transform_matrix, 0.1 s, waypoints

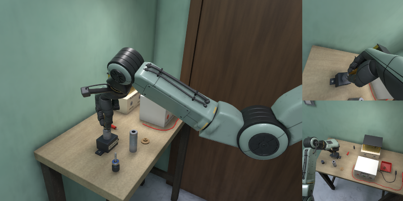R 766 116 103, 1 -1 -100, 86 -52 1, 3, tips 19 43 148, 30 66 150, 7 65 148, -13 52 68. Camera 359 542 484, 44 -77 -45, -85 -52 6
matrix: 0.516 0.856 0.005 0.766 0.856 -0.516 -0.007 0.116 -0.003 0.008 -1.000 0.103; gripper: 0.003; thumb: 0.019 0.043 0.148; index: 0.030 0.066 0.150; middle: 0.007 0.065 0.148; ring: -0.013 0.052 0.068

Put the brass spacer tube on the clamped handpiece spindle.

matrix: 0.517 0.856 0.004 0.766 0.856 -0.517 -0.006 0.116 -0.002 0.007 -1.000 0.103; gripper: 0.001; thumb: 0.020 0.048 0.147; index: 0.030 0.063 0.149; middle: 0.007 0.062 0.148
